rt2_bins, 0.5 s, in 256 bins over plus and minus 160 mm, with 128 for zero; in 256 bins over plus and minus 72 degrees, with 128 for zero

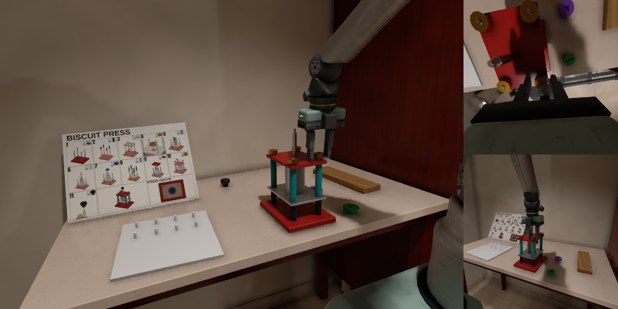R 476 -64 198, 9 -1 -100, -10 -100 0, 40. Base. Camera -114 386 387, 92 -31 -24, -34 -94 -6

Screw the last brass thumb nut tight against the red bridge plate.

0 128 128 126 128 135 137 162 128 128 128
